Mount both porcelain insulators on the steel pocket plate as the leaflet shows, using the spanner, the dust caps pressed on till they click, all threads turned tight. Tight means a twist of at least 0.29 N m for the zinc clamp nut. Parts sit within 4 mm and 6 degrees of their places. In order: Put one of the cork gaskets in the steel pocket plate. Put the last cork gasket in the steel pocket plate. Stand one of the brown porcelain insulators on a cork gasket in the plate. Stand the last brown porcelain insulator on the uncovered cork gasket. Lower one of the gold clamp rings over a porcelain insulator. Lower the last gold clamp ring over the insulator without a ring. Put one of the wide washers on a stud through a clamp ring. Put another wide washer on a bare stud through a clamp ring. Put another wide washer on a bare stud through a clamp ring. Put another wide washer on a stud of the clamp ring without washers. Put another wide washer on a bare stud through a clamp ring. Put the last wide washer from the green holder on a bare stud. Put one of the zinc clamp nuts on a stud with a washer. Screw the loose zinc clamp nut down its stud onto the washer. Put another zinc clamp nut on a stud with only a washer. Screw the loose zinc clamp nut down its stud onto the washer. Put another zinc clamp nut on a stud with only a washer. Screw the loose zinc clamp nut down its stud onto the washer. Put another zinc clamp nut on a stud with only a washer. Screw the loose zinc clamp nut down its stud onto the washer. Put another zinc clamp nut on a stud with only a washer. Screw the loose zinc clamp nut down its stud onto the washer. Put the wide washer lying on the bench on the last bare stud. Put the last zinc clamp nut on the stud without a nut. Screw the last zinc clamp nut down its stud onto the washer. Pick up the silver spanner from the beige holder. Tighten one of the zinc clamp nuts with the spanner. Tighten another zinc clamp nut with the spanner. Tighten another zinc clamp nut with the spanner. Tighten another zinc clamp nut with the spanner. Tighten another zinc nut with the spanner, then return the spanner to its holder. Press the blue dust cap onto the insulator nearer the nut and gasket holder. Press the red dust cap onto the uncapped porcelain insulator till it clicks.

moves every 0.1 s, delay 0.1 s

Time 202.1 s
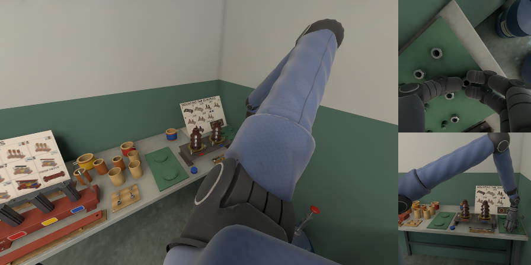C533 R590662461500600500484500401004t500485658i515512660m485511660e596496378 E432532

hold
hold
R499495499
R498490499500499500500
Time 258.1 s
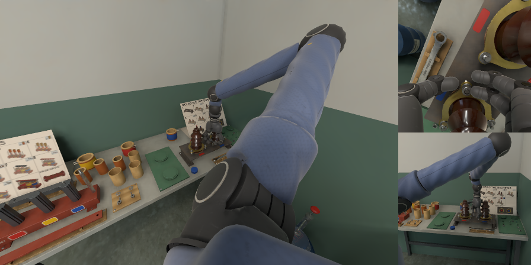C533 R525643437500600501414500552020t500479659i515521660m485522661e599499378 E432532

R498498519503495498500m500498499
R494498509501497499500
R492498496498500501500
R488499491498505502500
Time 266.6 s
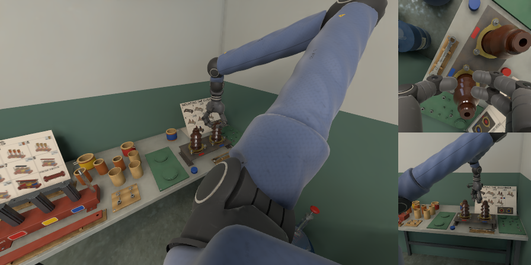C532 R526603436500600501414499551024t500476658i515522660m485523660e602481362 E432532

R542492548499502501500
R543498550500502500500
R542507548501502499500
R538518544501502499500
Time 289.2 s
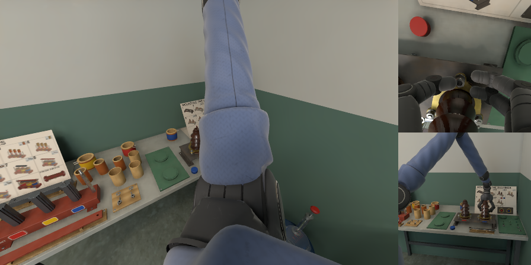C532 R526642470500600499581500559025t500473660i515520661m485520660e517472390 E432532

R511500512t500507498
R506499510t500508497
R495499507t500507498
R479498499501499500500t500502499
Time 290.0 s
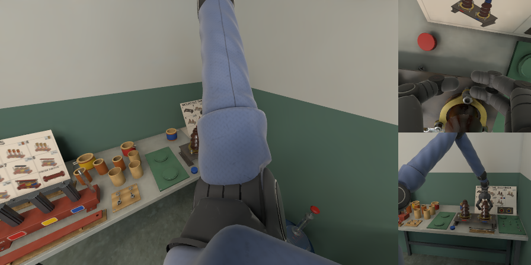C533 R517642471501600500580500559019t500478659i515520661m485520660e513472390 E432532

R513498492
R515499489
R514499484
R517498486498500499500m500497499
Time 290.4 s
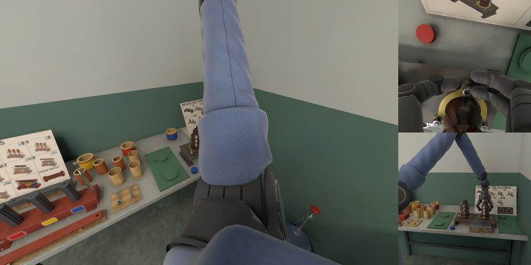C533 R523642466501600500580500560020t500478659i515520661m485523661e515470388 E432532

R521498492497500498500
R512499501499501500500
R501500508502500502500
R498499513
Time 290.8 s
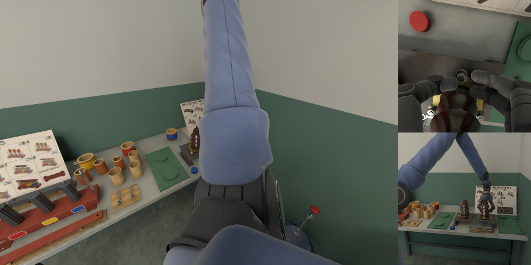C533 R526642468500600499580501560022t500475659i515520661m485520660e517470389 E432532

R500499517
R507500515501501500500t500504499
R512500511t500507498
R506499510t500508497
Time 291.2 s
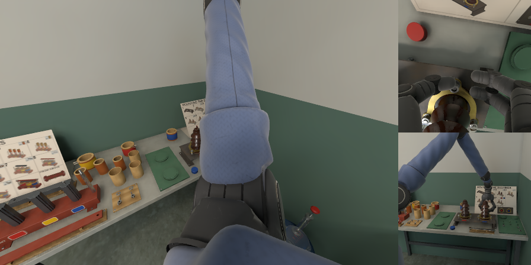C533 R528642474500600499581501559021t500476659i515520661m485520660e519473390 E432532

R495500508t500507497
R479498500t500503499
R469497490t500499501
R475497486t500497501
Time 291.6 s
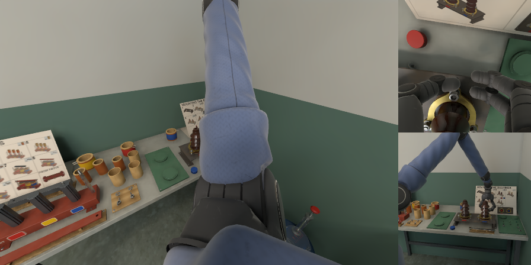C533 R518642473500600500581500559017t500480658i515520661m485520660e516473390 E432532

R488498488
R504499490
R513499492
R515499488m500501500e502503502
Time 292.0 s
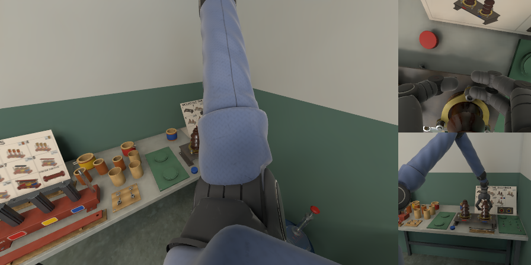C533 R519642470500600500580500559020t500478658i515520661m485521661e515471389 E432532

R514499483499500500500e501502501
R516498486498500499500
R521498493497500498500m500496499
R513499501499500499500m500498499
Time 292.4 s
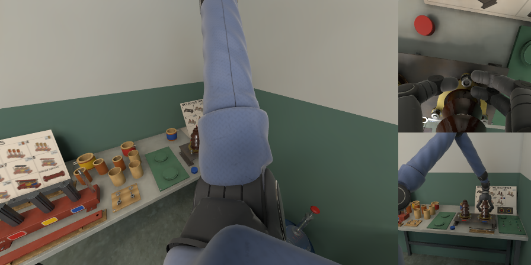C533 R527642466501600497580500560021t500477659i515520661m485521660e516470389 E432532

R502500508502501501500m500499500
R498499513
R500499516501500501500t500503500
R507500515501500500500t500505499
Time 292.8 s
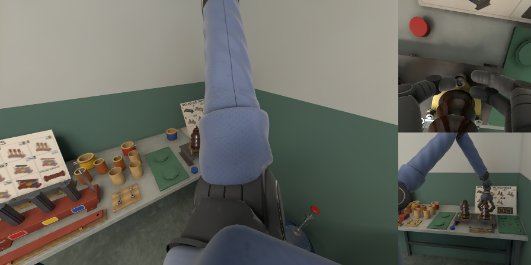C533 R526642471500600499580501559025t500472661i515520661m485520660e518472390 E432532

R512500511
R506499510t500509497
R495499507
R479498500
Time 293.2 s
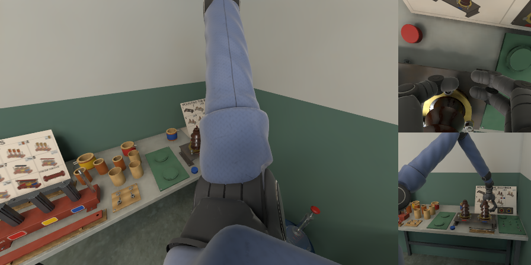C533 R525643475500600500581500559017t500481658i515520661m485520660e517474391 E432532

R469498490t500498500
R475498487t500497501
R487498488
R503498490
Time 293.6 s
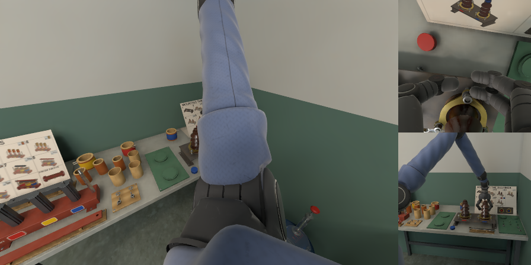C533 R517643471501600500581500559019t500479658i515520661m485520660e514472390 E432532

R514499492
R515499488
R513499484
R510498488
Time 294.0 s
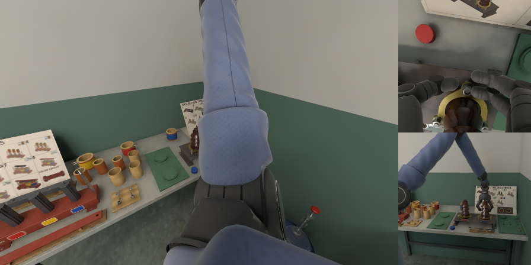C533 R522642467500600500580500559021t500478659i515520661m485523661e515470388 E432532

R510499494
R507499499m500498499
hold
Rm500500499
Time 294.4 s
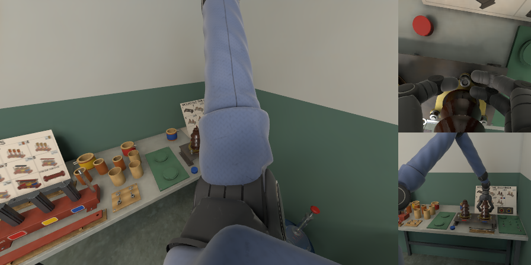C533 R525643466500600500581500559019t500478659i515520661m485520660e517470388 E432532

Rm500501500
R501498498
R507498496498500499500
R511498496497500498500
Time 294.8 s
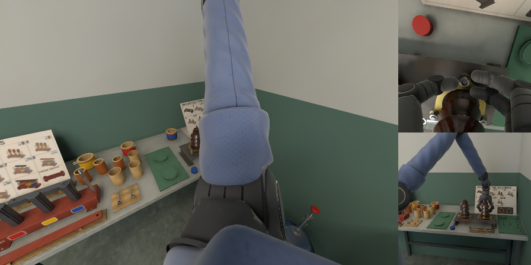C533 R526643466501600499581500559020t500478659i515520661m485521660e516470388 E432532

R506498501500500500500
R499499507502500502500
R498499513502500501500
R500499517t500503499
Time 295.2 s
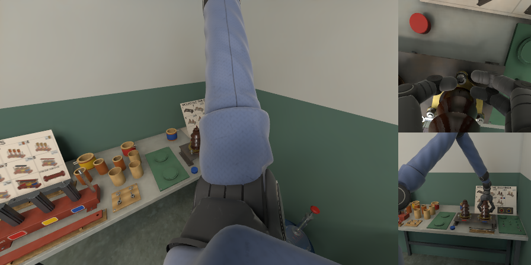C532 R526642470500600499580500559024t500474660i515520661m485521660e518471390 E432532

R507500515501500500500
R512500511t500507497
R506499510t500508497
R495499508t500508497
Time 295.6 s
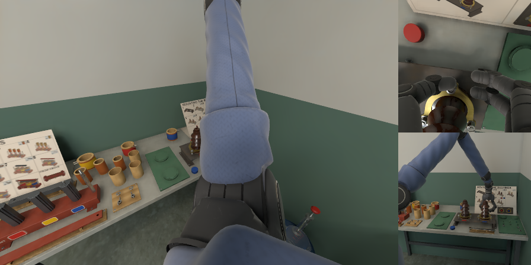C533 R528643475500600499581500559019t500479658i515520661m485521660e519474391 E432532

R479498500t500503499
R469498490t500499500
R475497486t500497501
R488498488t500497501
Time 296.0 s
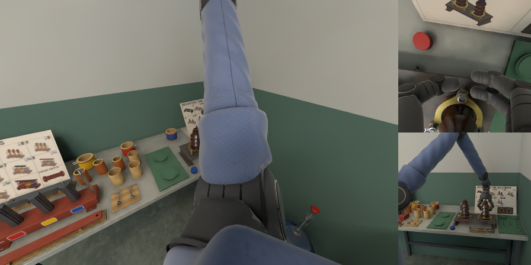C533 R518643472500600500581500559018t500479658i515520661m485521660e514472390 E432532

R504499490
R514499492
R515499488
R514499484m500498500
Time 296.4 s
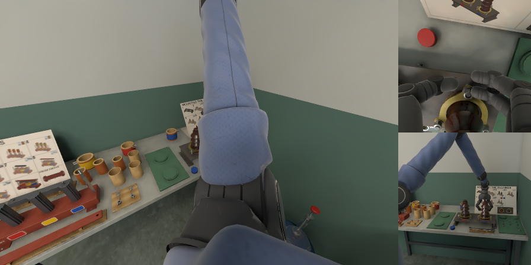C533 R521643467500600500580500560021t500478658i515520661m485524661e516471388 E432532

R516497487498500499500m500496499
R521498492496500498500m500496499e498509508
R512499501499500499500m500498500e501509508
R501500508503500501500m500500501e507508507
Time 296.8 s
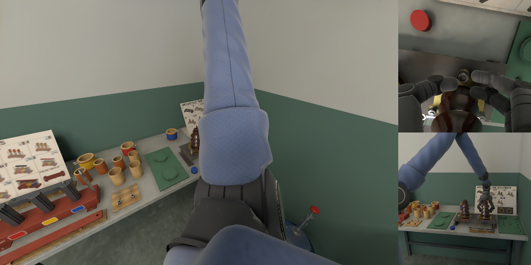C533 R527643466501600498580500560021t500476658i515520661m485520660e516471389 E432532

R499499513m500501500e506510508
R501499516501501501500t500503500e503514511
R507499515e505514510
R512500512t500507498e506512509
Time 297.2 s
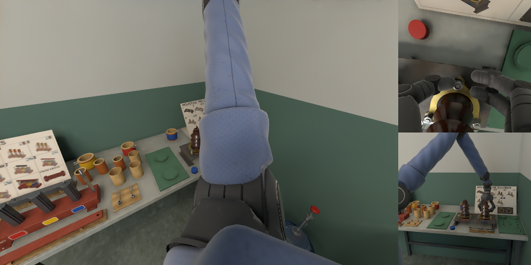C533 R527643473499600500581501559026t500472661i515520661m485521660e518473391 E432532

R506500510t500509497e503511509
R495499507t500508497e498511509
R479498499t500503499e491506504
R469497490t500499500e487501501
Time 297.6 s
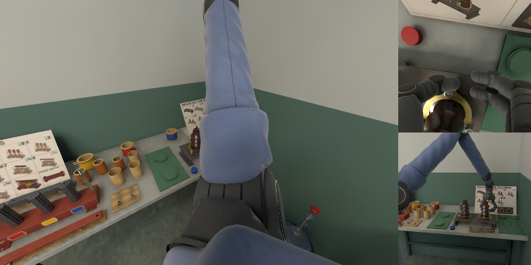C533 R523643475499600499581501559017t500481658i515520661m485521660e516474391 E432532

R475497487t500497501e490500500
R487498488e496502501
R503499490e503503502
R514499492
